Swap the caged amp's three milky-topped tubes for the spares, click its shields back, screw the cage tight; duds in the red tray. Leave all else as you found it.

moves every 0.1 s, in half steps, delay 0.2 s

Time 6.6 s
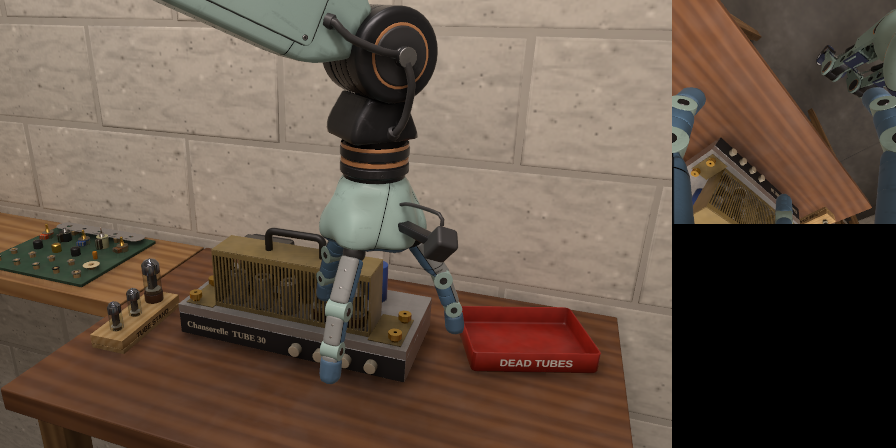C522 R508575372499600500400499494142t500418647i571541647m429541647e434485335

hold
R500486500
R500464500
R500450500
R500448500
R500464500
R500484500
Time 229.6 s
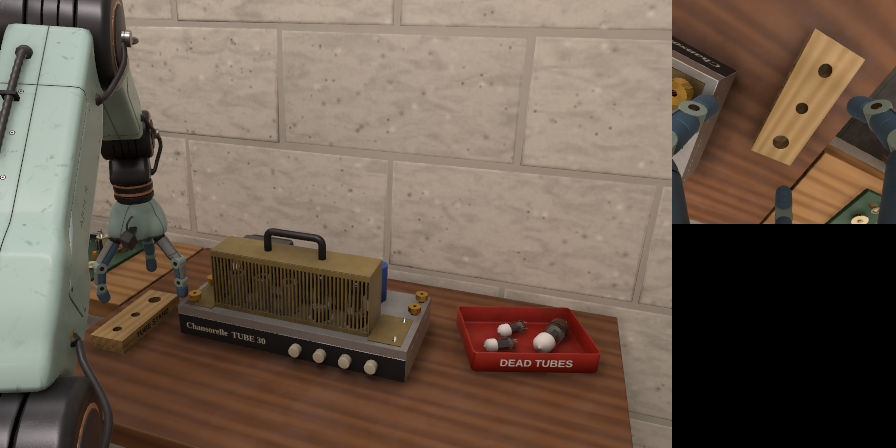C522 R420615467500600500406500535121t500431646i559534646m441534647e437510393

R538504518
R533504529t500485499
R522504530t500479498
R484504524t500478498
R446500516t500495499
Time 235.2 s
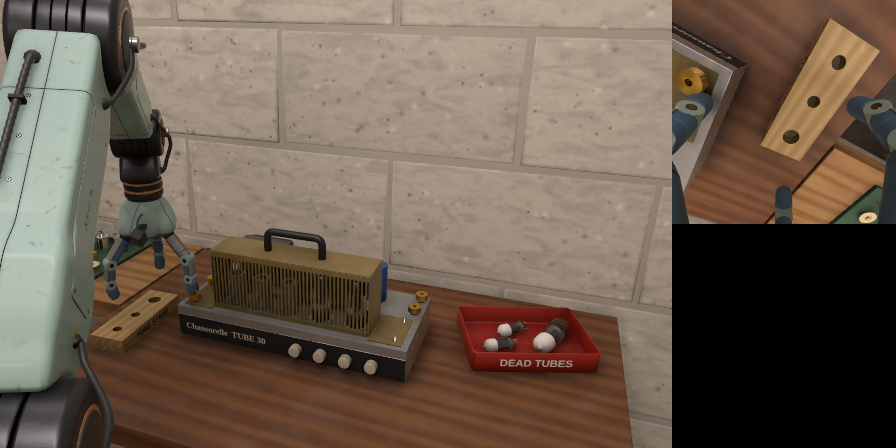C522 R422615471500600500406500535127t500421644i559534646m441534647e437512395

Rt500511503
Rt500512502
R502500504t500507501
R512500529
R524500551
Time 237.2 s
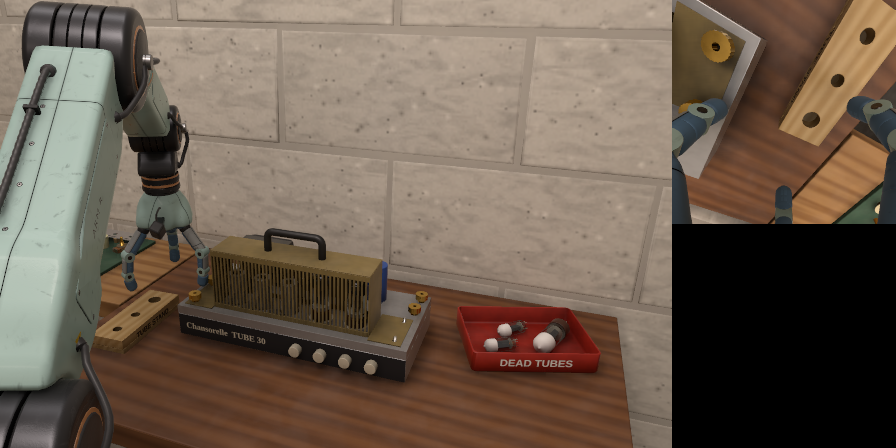C522 R428614477500600500406500535115t500440648i559534646m441534647e440516398

R527504530t500486498
R500502527t500483498
R466500520t500483497
R454500489t500496499
R471502458t500504501
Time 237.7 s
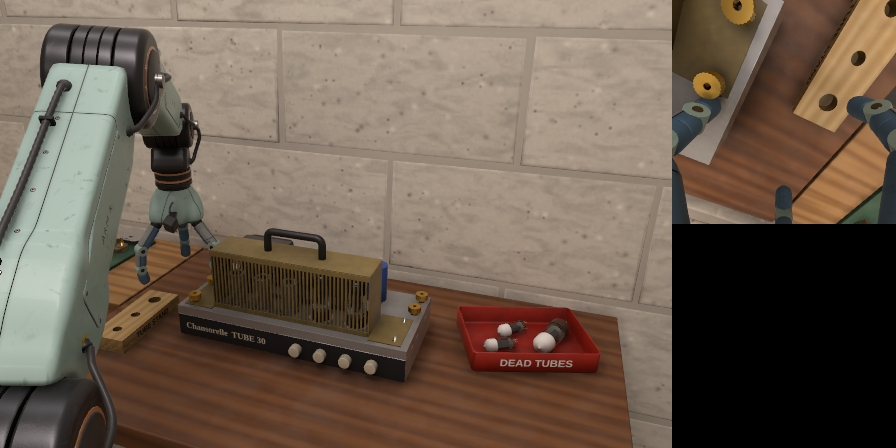C522 R429614485500600500406500535123t500427646i559534646m441534647e439522403

R508498458t500506501
R536498478
R533500502
R522504520
R524504530t500490499
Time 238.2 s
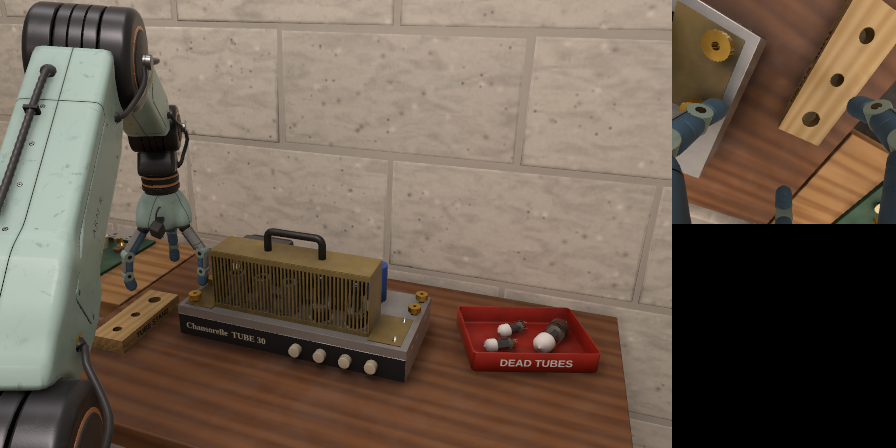C522 R428614477500600500406500535115t500439647i559534646m441534647e439516398

R527504530t500486499
R499504528t500483498
R466502520t500483498
R455500490t500496499
R471500458t500503501
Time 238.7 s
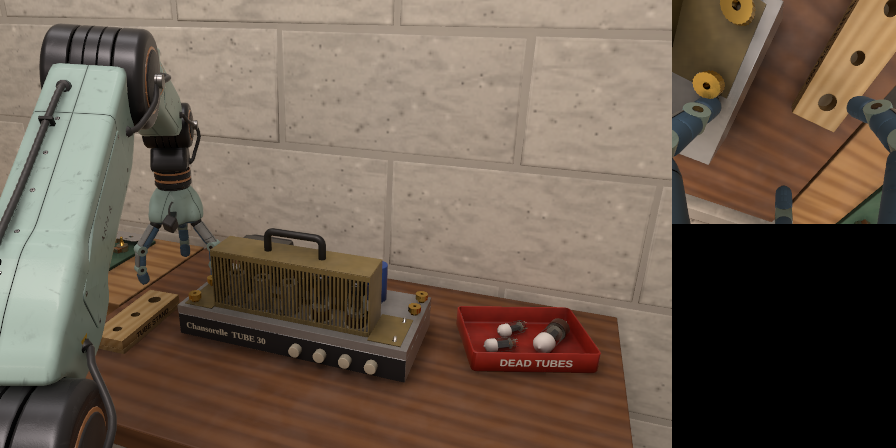C522 R428614485500600500406500535123t500427646i559534646m441534647e439522403

R509500457t500506501
R537500477
R533500502
R521502521t500494499
R524504530t500489499
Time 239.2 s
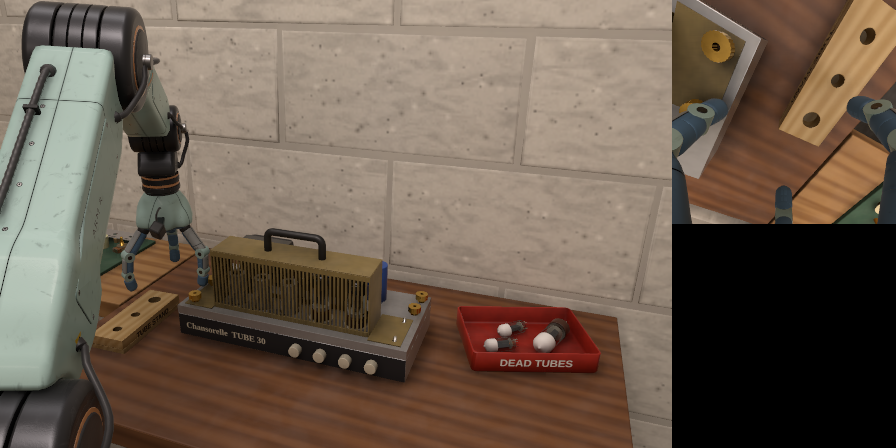C522 R429614478500600500406500535114t500441648i559534646m441534647e440516398

R527504530t500486498
R499502528t500483498
R466500520t500483497
R455500490t500496499
R471502458t500503501
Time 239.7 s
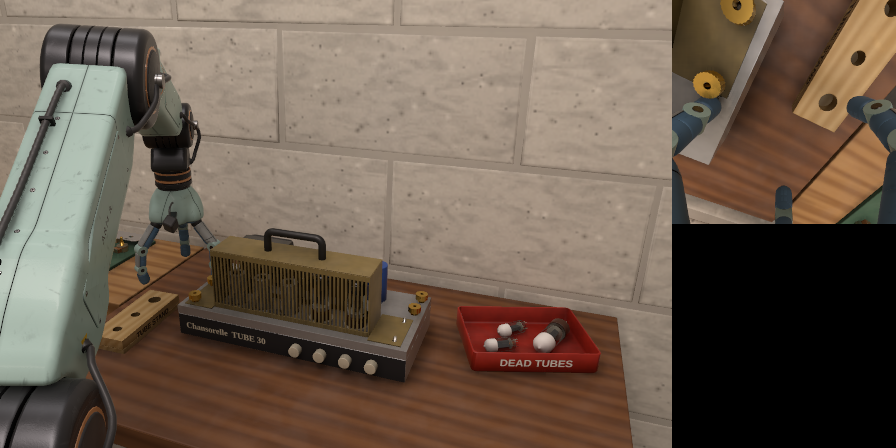C522 R429614485500600500406500535123t500427646i559534646m441534647e439522403

R509500457t500506501
R535498475
R531500504
R521502521
R524502530t500489499
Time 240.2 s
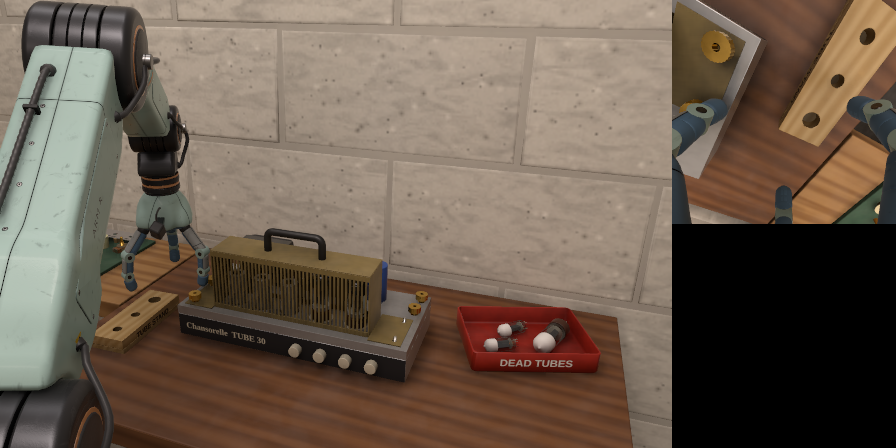C522 R429614478500600500406500535114t500441647i559534646m441534647e440516398

R526502528t500486499
R500504527t500483498
R467502522t500483497
R455500490t500495499
R471500458t500503501
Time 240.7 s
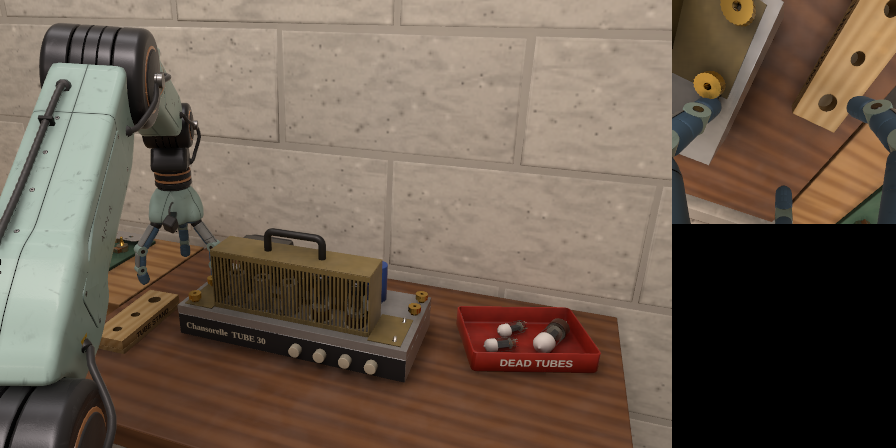C522 R430615484500600500406500535122t500429646i559534646m441534647e440521402

R509498457t500506501
R535500475
R531502504
R521502521
R524504530t500490499
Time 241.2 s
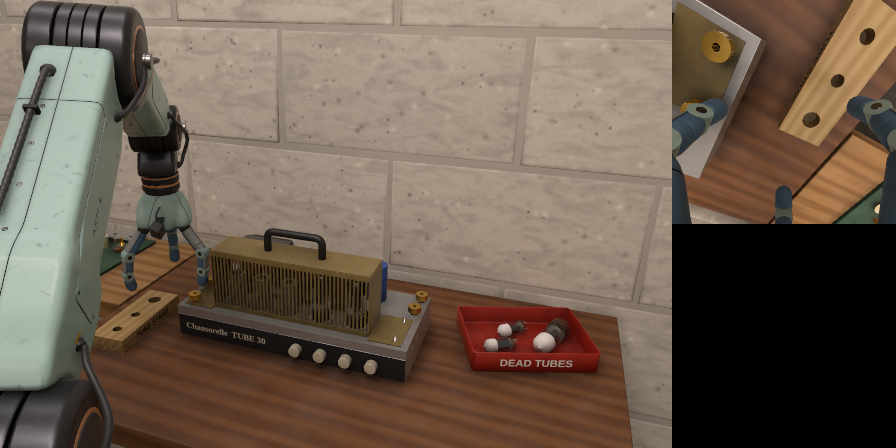C522 R428614478500600500406500535114t500441647i559534646m441534647e440516398

R527504527t500486499
R500504527t500483498
R467502522t500482498
R454500491t500495499
R471500458t500503500
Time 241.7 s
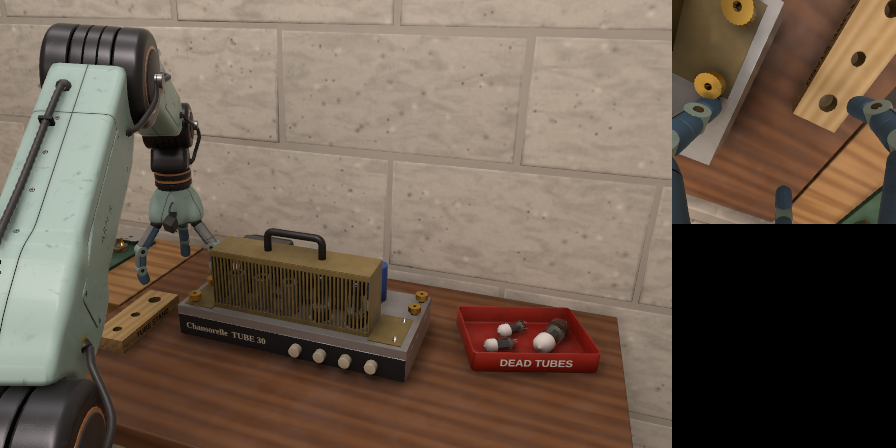C522 R430615484500600500406500535122t500429646i559534646m441534647e440521402

R507498456t500506501
R535498475t500505501
R534502504
R521504521
R524504530t500489499
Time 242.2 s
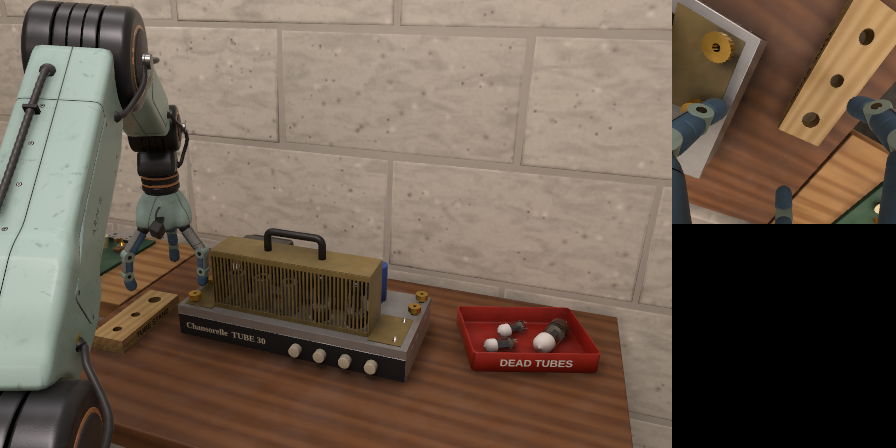C522 R428614477500600500406500535115t500440647i559534646m441534647e440516398

R526504528t500486498
R497504521t500483497
R463502515t500482497
R459500509t500490498
Rt500501500
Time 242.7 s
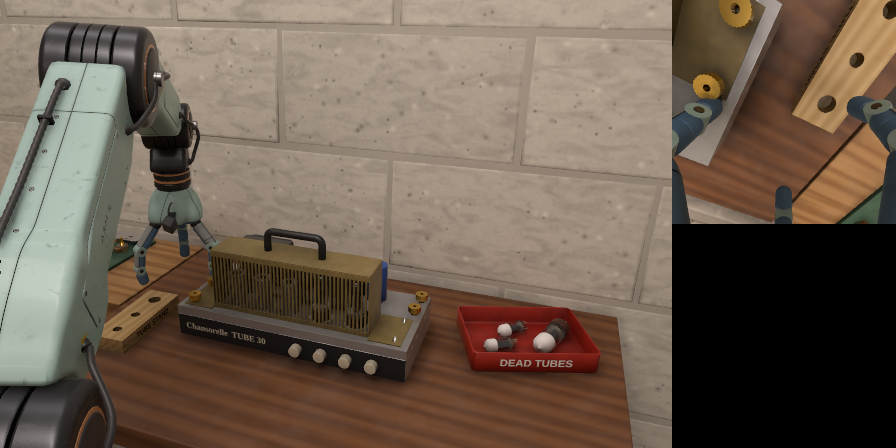C522 R430615484500600500406500535121t500430646i559534646m441534647e440521402

Rt500507501
hold
R500500497t500504501
R493500481
R492500466
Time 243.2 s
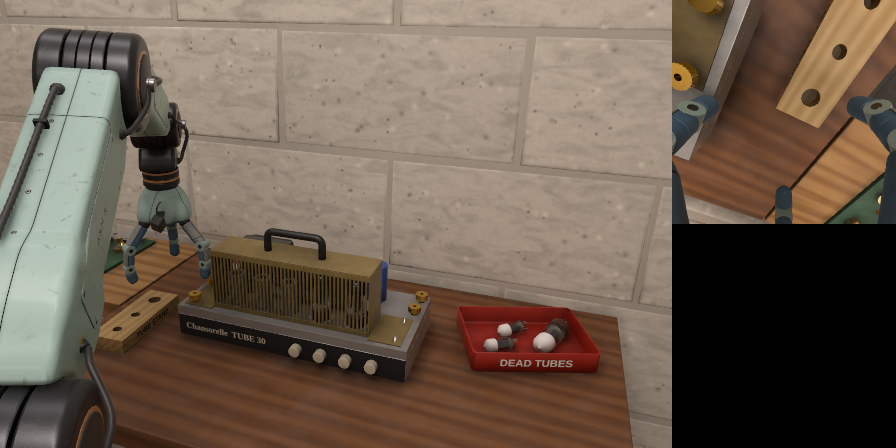C522 R426615484500600500406500535121t500431646i559534646m441534647e438522403

R515498468
R540500479
R544502502
R538504518
R533504529t500484499
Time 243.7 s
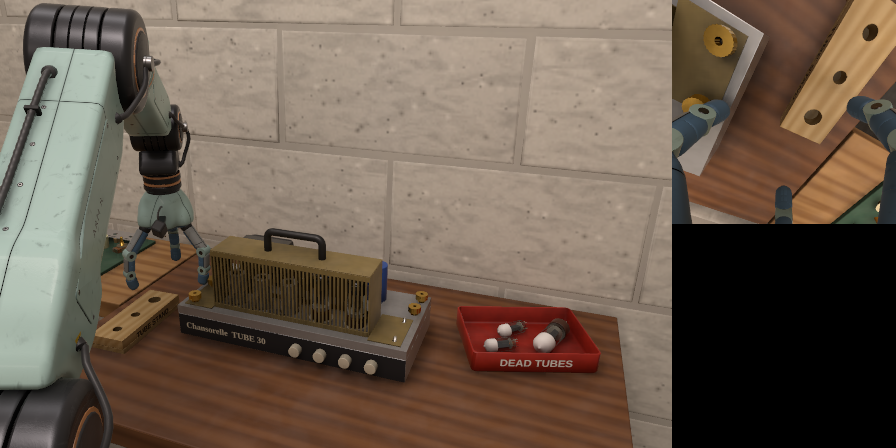C522 R430614479500600501406500535111t500445647i559534646m441534647e440517399

R523506531t500479498
R486504525t500478497
R447500514t500494499
R445500486t500503501
R469502459t500506501
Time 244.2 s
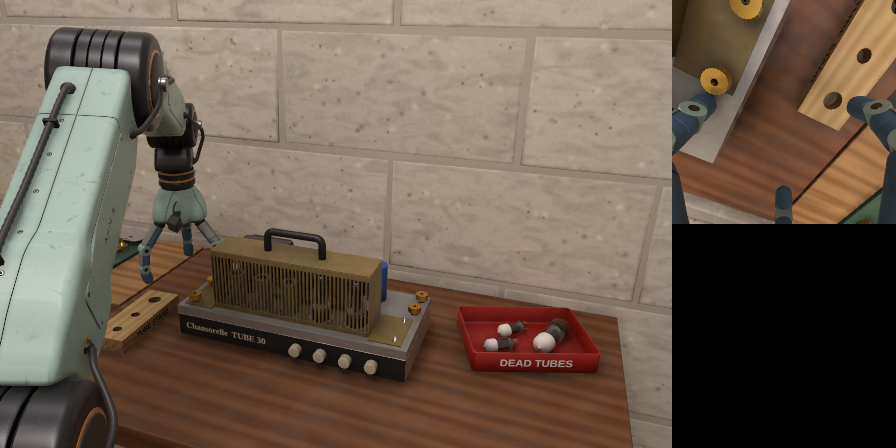C522 R431615485500600500406500535124t500426645i559534646m441534647e441522403

R512498460
R541498478
R544500502
R539504519
R533504529t500485499
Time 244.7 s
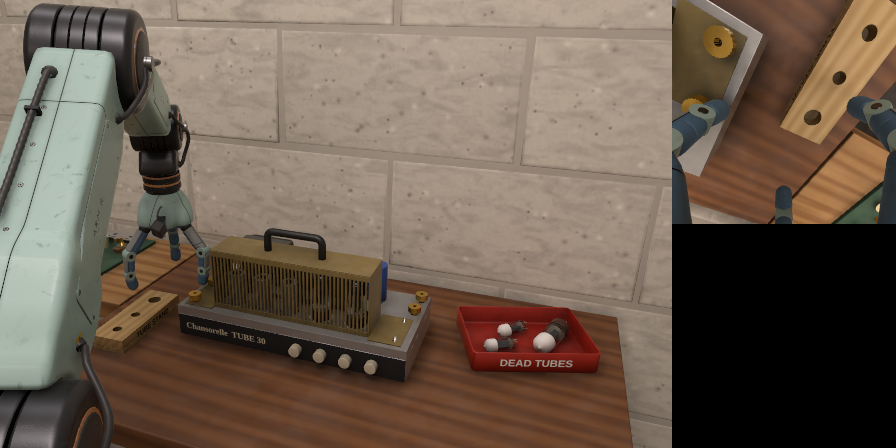C522 R429614479500600500406500535111t500444647i559534646m441534647e440517399

R523506531t500479498
R486504525t500477497
R448500516t500493499
R445500486t500503501
R469500459t500506501
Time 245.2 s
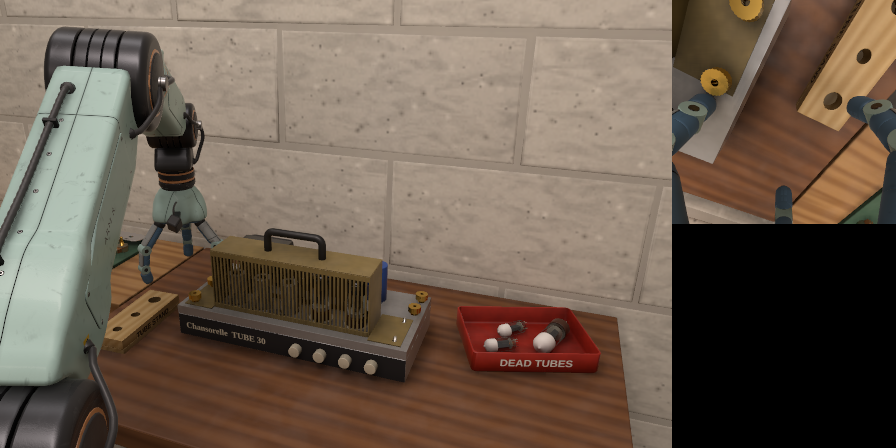C522 R431615485500600500406500535124t500426645i559534646m441534647e441522403

R512498460t500505501
R543500476t500502500
R544502502
R538502520t500492499
R533504532t500484499
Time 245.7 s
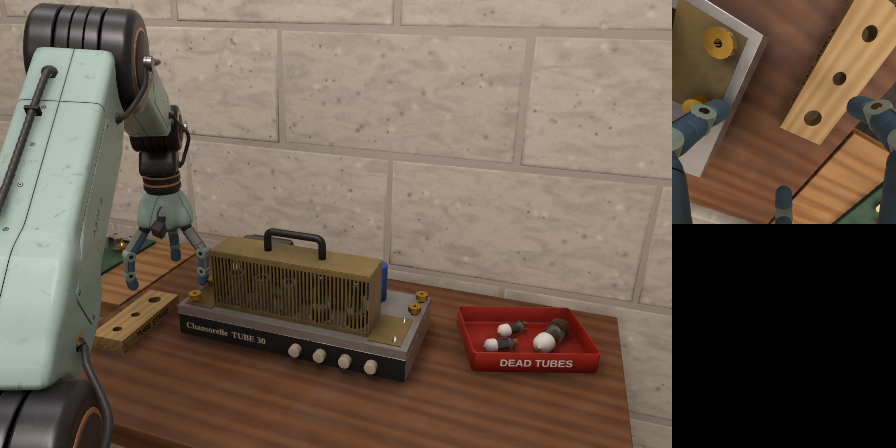C522 R429614478500600501406500535113t500443648i559534646m441534647e440516399

R523504531t500479498
R487502523t500478497
R447500514t500494498
R445500486t500503500
R469500459t500506501
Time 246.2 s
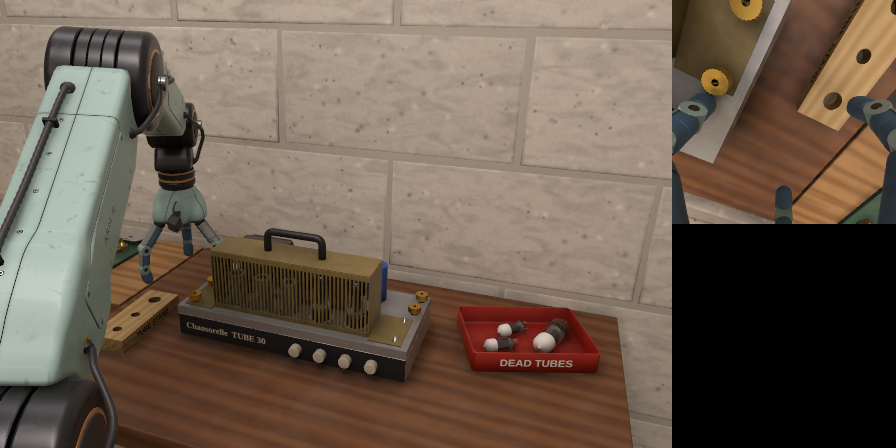C522 R429614485500600500406500535124t500426645i559534646m441534647e439523403

R512498460
R541500478
R544502502
R538504520
R534504531t500485499
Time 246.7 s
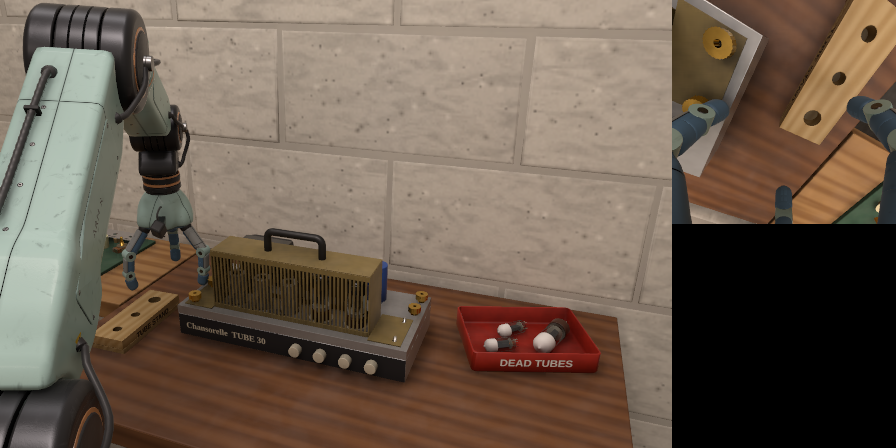C522 R429614478500600500406500535112t500444647i559534646m441534647e440517399

R523504531t500480498
R487504523t500477497
R448500516t500492498
R446500489t500502501
R469502459t500506501
